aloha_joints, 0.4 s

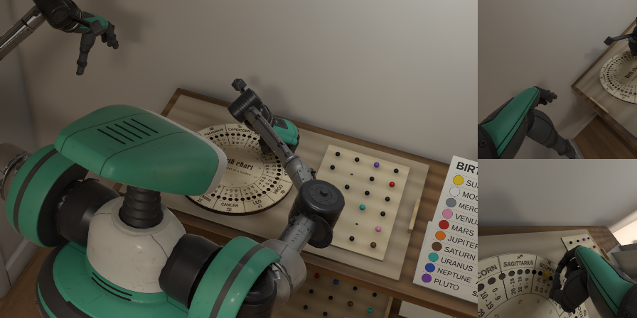R joints 90 4 -83 67 42 -98 99, 622 10 40, 0 1 -100, 76 -65 -1, 2, tips 17 33 106, 19 57 108, 7 44 66, -10 41 59, -22 41 54. L joints 100 93 -53 116 91 -88 23, 431 397 286, 0 1 -100, -100 0 0, 96, tips 15 12 123, 21 -106 124, 4 -106 125, -13 -107 122, -28 -104 102. Torso joints 191. Base. Camera -614 -561 1414, 61 33 -72, 53 -85 5
[1.750, 1.631, -0.931, 2.027, 1.592, -1.539, 0.403, 1.00, 0.015, 0.012, 0.123, 0.021, -0.106, 0.124, 0.004, -0.106, 0.125, -0.013, -0.107, 0.122, -0.028, -0.104, 0.102, 1.576, 0.070, -1.445, 1.166, 0.727, -1.715, 1.732, 0.02, 0.017, 0.033, 0.106, 0.019, 0.057, 0.108, 0.007, 0.044, 0.066, -0.010, 0.041, 0.059, -0.022, 0.041, 0.054, 0.191, 0.000, 0.000, 0.000]

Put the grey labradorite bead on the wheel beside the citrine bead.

[1.750, 1.631, -0.931, 2.027, 1.592, -1.539, 0.403, 1.00, 0.015, 0.012, 0.123, 0.021, -0.106, 0.124, 0.004, -0.106, 0.125, -0.013, -0.107, 0.122, -0.028, -0.104, 0.102, 1.546, 0.067, -1.456, 1.154, 0.707, -1.696, 1.749, 0.00, 0.018, 0.034, 0.106, 0.019, 0.055, 0.108, 0.007, 0.044, 0.066, -0.010, 0.042, 0.059, -0.021, 0.040, 0.054, 0.191, 0.000, 0.000, 0.000]
